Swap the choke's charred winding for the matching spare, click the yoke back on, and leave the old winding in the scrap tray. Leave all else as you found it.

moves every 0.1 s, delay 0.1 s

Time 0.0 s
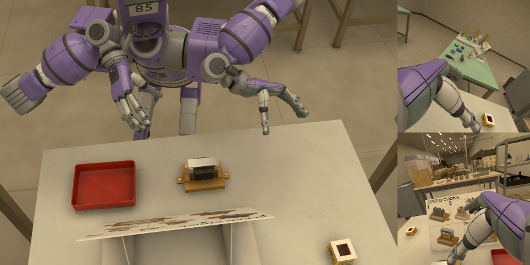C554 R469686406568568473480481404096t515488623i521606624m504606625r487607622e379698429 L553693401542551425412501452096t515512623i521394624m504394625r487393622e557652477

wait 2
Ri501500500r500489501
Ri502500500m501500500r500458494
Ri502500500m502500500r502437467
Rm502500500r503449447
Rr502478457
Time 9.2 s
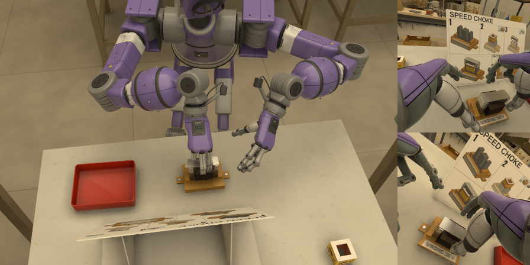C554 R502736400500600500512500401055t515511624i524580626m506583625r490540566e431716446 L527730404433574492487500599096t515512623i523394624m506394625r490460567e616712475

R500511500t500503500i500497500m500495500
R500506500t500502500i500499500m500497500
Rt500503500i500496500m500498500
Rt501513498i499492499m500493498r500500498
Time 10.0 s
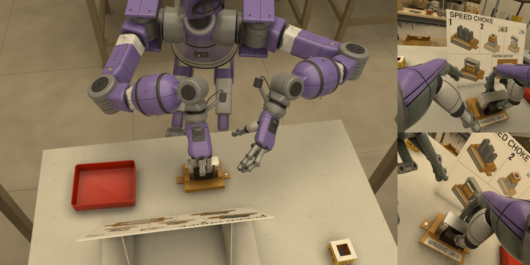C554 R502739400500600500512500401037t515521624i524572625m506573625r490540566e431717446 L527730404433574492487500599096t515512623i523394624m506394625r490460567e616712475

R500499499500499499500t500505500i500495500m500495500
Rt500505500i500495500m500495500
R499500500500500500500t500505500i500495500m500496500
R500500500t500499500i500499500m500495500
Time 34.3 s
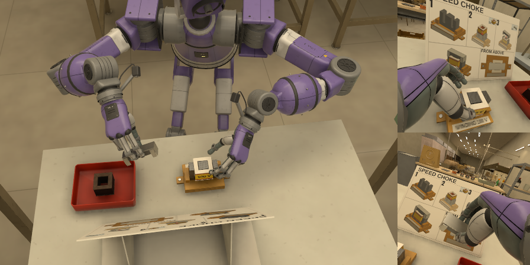C554 R465710391531592475508471404023t515527625i523565626m506565625r490543555e401717462 L512737401427568491488500599064t514494625i524415625m506415625r490458558e611714467

R550518510510500512500 L535469518500500499500t501500500r500501505
R550518510510500513500 L535469522r500500504
R552519510510500513500 L534469524500500499500
R551521510509500512500 L532472524
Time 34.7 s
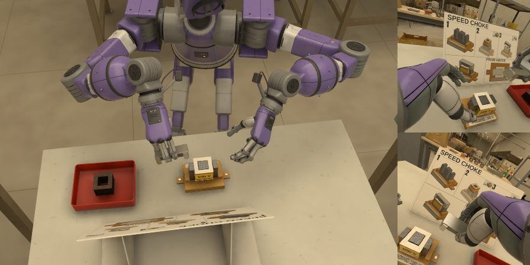C554 R488720397511599491512490401023t515528625i523565626m506565625r490543555e418712451 L529722410428569491487500599068t515495625i524412625m506412625r490460565e620710482

R541526509508500510500e541500484 L523480518501500499500
R532531507506500508500 L515487511
R517526503503500504500 L506494504
R506519501 L502498501500500500500
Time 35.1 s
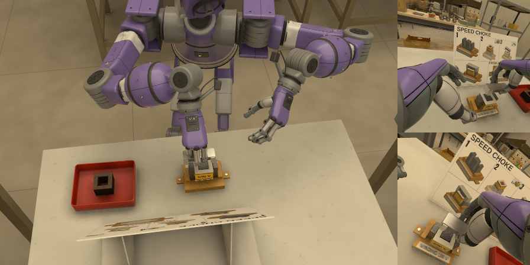C554 R501730400500600500512500401023t515528625i523565626m506565625r490543555e432713446 L536716416429569491487500599068t515495625i524412625m506412625r490460566e623708490

R501509501
R500503500
hold
hold
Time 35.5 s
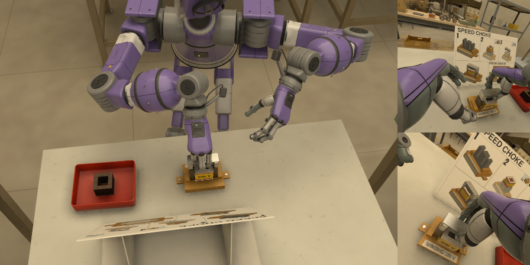C554 R502734400500600500512500401023t515528625i523565626m506565625r490543555e431714446 L536716416429569491487500599068t515495625i524412625m506412625r490460566e623708490

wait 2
R500500501500499500500
R500502501499498500500
R500504501
R500505500
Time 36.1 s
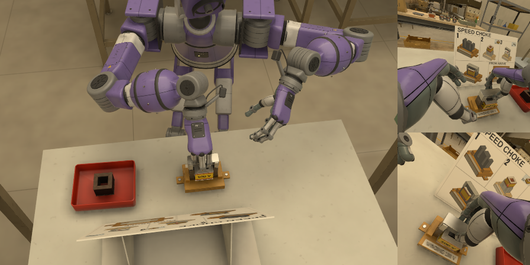C554 R502735400500600499514499401023t515528625i523565626m506565625r490543555e431715446 L536716416429569491487500599068t515495625i524412625m506412625r490460566e623708490

R500504500500500499500
R500504500
R500504500
R500504500
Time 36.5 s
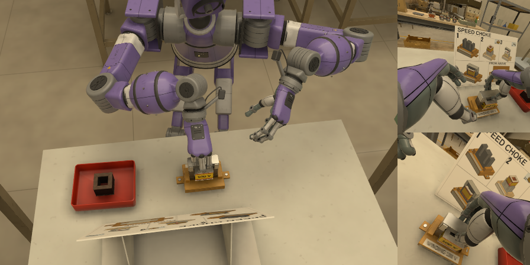C554 R502737400501600499514499401023t515528625i523565626m506565625r490543555e430717446 L536716416429569491487500599068t515495625i524412625m506412625r490460566e623708490

R500503500
hold
hold
Rt504525491i499486495m499489495r500500501
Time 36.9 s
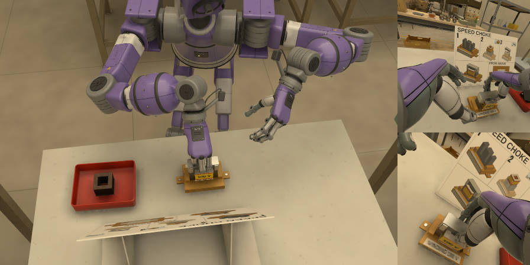C554 R502738400501600499514499401023t515528625i523565626m506565625r490543555e430717446 L536716416429569491487500599068t515495625i524412625m506412625r490460566e623708490

Rt506539482i498479492m499482491r500499501
R500500500500501500500t507546475i496475489m499478489
Rt507547474i495474489m499477489
R500500500500500500500
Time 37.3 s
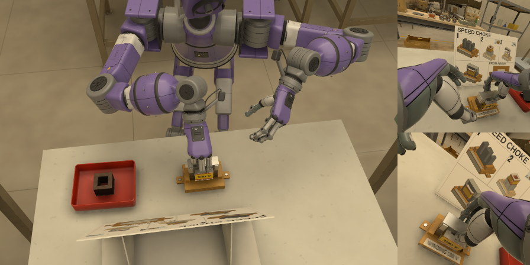C554 R502739400501600499514498401021t513529624i518565625m501565625r490543556e430717446 L536716416429569491487500599068t515495625i524412625m506412625r490460566e623708490

R498502500i500472488m502478489r500501500
R496504500i503471488m506479491
R497506500500501501500
R500509500t506546475i496473489m500477489
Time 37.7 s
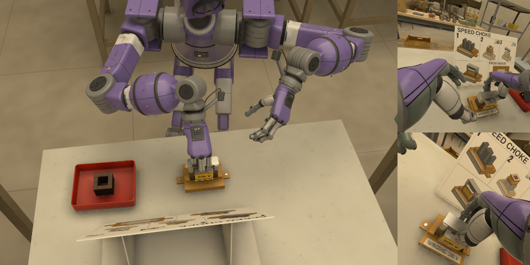C554 R501739400501600498514498401021t516529624i524565626m506565625r490543556e430717447 L536716416429569491487500599068t515495625i524412625m506412625r490460566e623708490

R500511500
R500513500
R502515501t504548474i492475490r500500499
R503517501
